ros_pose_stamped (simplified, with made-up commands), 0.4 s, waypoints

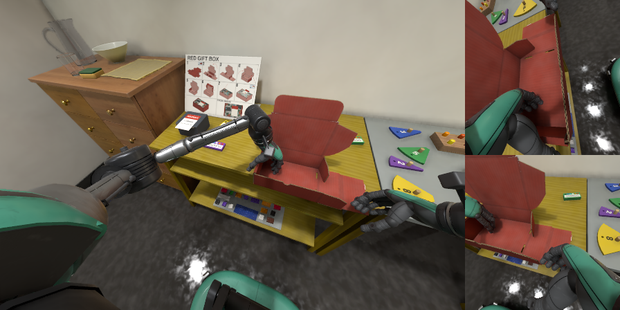R 424 -191 793, -27 57 -78, 94 -1 -33, 64, tips 15 8 124, 21 86 126, 4 87 125, -12 88 122, -27 89 109. L 513 92 756, -17 32 -93, -46 81 36, 89, tips 15 5 124, 21 -99 126, 4 -98 125, -13 -99 121, -28 -98 105. Base. Camera 167 33 1222, 60 30 -74, 37 -92 -8
right_pose: {position: {x: 0.4238, y: -0.1911, z: 0.7932}, orientation: {x: -0.704, y: -0.626, z: -0.096, w: 0.321}}
right_gripper: {position: 0.0641}
right_thumb: {thumb_x: 0.0147, thumb_y: 0.0075, thumb_z: 0.1243}
right_index: {index_x: 0.0211, index_y: 0.0863, index_z: 0.1255}
right_middle: {middle_x: 0.0040, middle_y: 0.0870, middle_z: 0.1253}
right_ring: {ring_x: -0.0120, ring_y: 0.0878, ring_z: 0.1218}
right_little: {little_x: -0.0274, little_y: 0.0891, little_z: 0.1088}
left_pose: {position: {x: 0.5127, y: 0.0915, z: 0.7556}, orientation: {x: 0.248, y: -0.951, z: -0.180, w: 0.044}}
left_gripper: {position: 0.0889}
left_thumb: {thumb_x: 0.0148, thumb_y: 0.0052, thumb_z: 0.1245}
left_index: {index_x: 0.0211, index_y: -0.0992, index_z: 0.1256}
left_middle: {middle_x: 0.0039, middle_y: -0.0983, middle_z: 0.1254}
left_ring: {ring_x: -0.0127, ring_y: -0.0987, ring_z: 0.1213}
left_little: {little_x: -0.0275, little_y: -0.0985, little_z: 0.1052}
base: {forward: 0.0000, left: 0.0000, turn_left: 0.000}

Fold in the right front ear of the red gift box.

right_pose: {position: {x: 0.4181, y: -0.1589, z: 0.7866}, orientation: {x: -0.704, y: -0.624, z: -0.093, w: 0.325}}
right_gripper: {position: 0.0643}
right_thumb: {thumb_x: 0.0147, thumb_y: 0.0081, thumb_z: 0.1241}
right_index: {index_x: 0.0211, index_y: 0.0859, index_z: 0.1254}
right_middle: {middle_x: 0.0040, middle_y: 0.0869, middle_z: 0.1253}
right_ring: {ring_x: -0.0120, ring_y: 0.0883, ring_z: 0.1218}
right_little: {little_x: -0.0275, little_y: 0.0895, little_z: 0.1086}
left_pose: {position: {x: 0.5116, y: 0.0939, z: 0.7447}, orientation: {x: 0.248, y: -0.947, z: -0.198, w: 0.051}}
left_gripper: {position: 0.0960}
left_thumb: {thumb_x: 0.0150, thumb_y: 0.0042, thumb_z: 0.1245}
left_index: {index_x: 0.0210, index_y: -0.1041, index_z: 0.1239}
left_middle: {middle_x: 0.0029, middle_y: -0.1069, middle_z: 0.1252}
left_ring: {ring_x: -0.0126, ring_y: -0.0982, ring_z: 0.1214}
